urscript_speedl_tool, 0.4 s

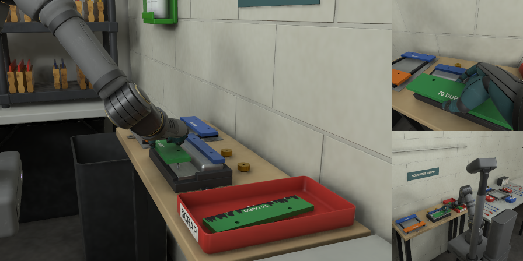R -64 272 852, -24 70 68, 94 0 33, 30, tips 13 9 104, 12 66 105, 5 38 52. Base. Camera 342, 0 27 96, 100 0 0

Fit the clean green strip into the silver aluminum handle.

speedl(in_tool([-0.019, 0.000, 0.015, 0.00, 0.00, 0.00]), a=5)
rq_move(207)
set_thumb([0.000, 0.000, 0.000])
set_index([0.000, 0.000, 0.000])
set_middle([0.000, 0.000, 0.000])
set_base([0.000, 0.000, 0.000])
